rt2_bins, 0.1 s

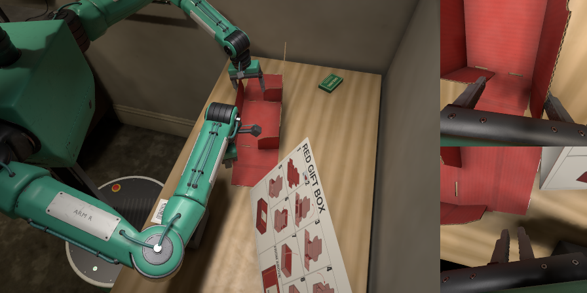R 556 -40 96, 0 -1 -100, 24 -97 1, 15. L 637 323 60, 22 -4 -98, -96 19 -22, 92. Base. Camera 618 -582 905, -9 59 -80, 100 3 -8

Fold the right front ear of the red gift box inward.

0 129 115 120 128 128 102 224 128 128 128 128 128 128 42 128 128 128
